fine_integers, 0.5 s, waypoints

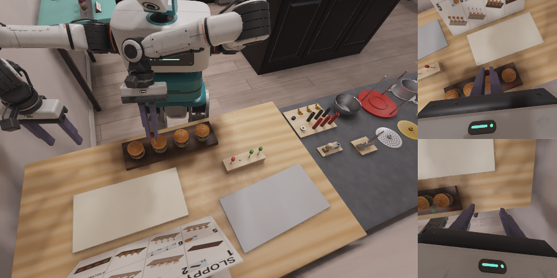R 400 -320 168, 0 0 -100, 0 -100 0, 74. L 386 -44 172, 45 3 -89, 6 -100 -1, 13. Base. Camera 774 89 736, -54 8 -84, 7 100 5
39990,-32019,16779,31377,41,-46,7446,38596,-4442,17222,-30347,-813,-7300,1314,0,0,0

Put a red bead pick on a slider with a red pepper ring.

39999,-32000,16797,31387,40,-31,7447,37339,-12609,16484,-30479,8,-7468,1009,0,-1,-2
